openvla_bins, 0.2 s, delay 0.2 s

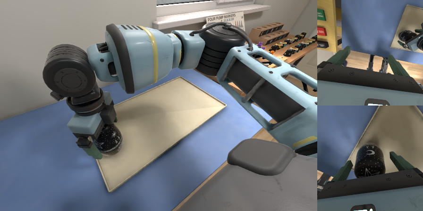R -153 86 362, -1 71 71, 9 -70 71, 110. L -327 44 57, 0 71 71, 83 -39 39, 110. Base. Head -34 45. Camera 396, 0 -71 -71

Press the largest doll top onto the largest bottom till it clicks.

137 112 110 128 128 128 255 128 128 128 128 128 128 255 128 128 128 128 128
